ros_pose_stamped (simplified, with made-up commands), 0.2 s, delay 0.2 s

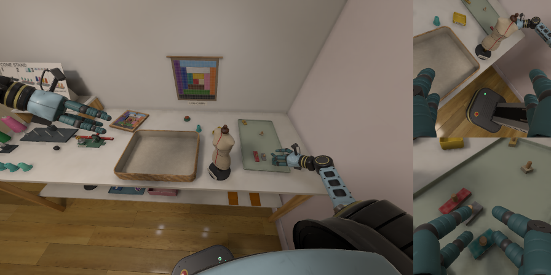R 444 -538 62, 77 25 -58, 30 -95 0, 24, tips 19 -20 131, 19 20 131, -19 20 131, -19 -20 131. L 523 175 435, 2 -74 -68, -82 -40 41, 112, tips 19 66 131, 19 -66 131, -19 -66 131, -19 66 131. Base. Camera 129 -25 698, 65 -21 -73, -31 -95 0
right_pose: {position: {x: 0.4441, y: -0.5383, z: 0.0621}, orientation: {x: -0.880, y: -0.136, z: -0.451, w: 0.070}}
right_gripper: {position: 0.0237}
right_thumb: {thumb_x: 0.0186, thumb_y: -0.0200, thumb_z: 0.1312}
right_index: {index_x: 0.0186, index_y: 0.0198, index_z: 0.1311}
right_middle: {middle_x: -0.0186, middle_y: 0.0204, middle_z: 0.1309}
right_ring: {ring_x: -0.0186, ring_y: -0.0200, ring_z: 0.1310}
left_pose: {position: {x: 0.5225, y: 0.1746, z: 0.4347}, orientation: {x: 0.812, y: -0.422, z: 0.196, w: 0.352}}
left_gripper: {position: 0.1117}
left_thumb: {thumb_x: 0.0186, thumb_y: 0.0661, thumb_z: 0.1310}
left_index: {index_x: 0.0186, index_y: -0.0661, index_z: 0.1310}
left_middle: {middle_x: -0.0186, middle_y: -0.0661, middle_z: 0.1310}
left_ring: {ring_x: -0.0186, ring_y: 0.0662, ring_z: 0.1310}
base: {forward: 0.0000, left: 0.0000, turn_left: 0.000}

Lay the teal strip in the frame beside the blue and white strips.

right_pose: {position: {x: 0.4425, y: -0.5394, z: 0.0520}, orientation: {x: -0.880, y: -0.135, z: -0.450, w: 0.070}}
right_gripper: {position: 0.0135}
right_thumb: {thumb_x: 0.0186, thumb_y: -0.0150, thumb_z: 0.1312}
right_index: {index_x: 0.0186, index_y: 0.0148, index_z: 0.1311}
right_middle: {middle_x: -0.0186, middle_y: 0.0154, middle_z: 0.1309}
right_ring: {ring_x: -0.0186, ring_y: -0.0150, ring_z: 0.1310}
left_pose: {position: {x: 0.5227, y: 0.1746, z: 0.4346}, orientation: {x: 0.812, y: -0.422, z: 0.195, w: 0.352}}
base: {forward: 0.0001, left: 0.0001, turn_left: 0.000}
